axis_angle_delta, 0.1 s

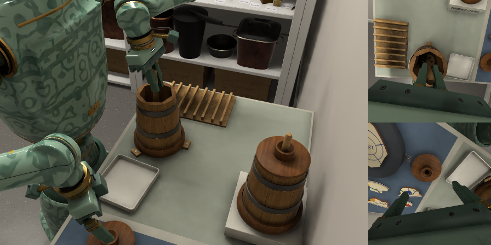R 390 -323 126, 18 17 -97, -65 76 1, 110. L 353 39 207, 26 -1 -96, -6 -100 0, 14. Base. Camera 713 -643 796, -28 67 -69, 93 38 0

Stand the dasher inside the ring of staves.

right position: 0.0 0.0 0.0
left position: 0.0 0.0 -0.5; gripper: 0.0
base: 0.0 0.0 0.0
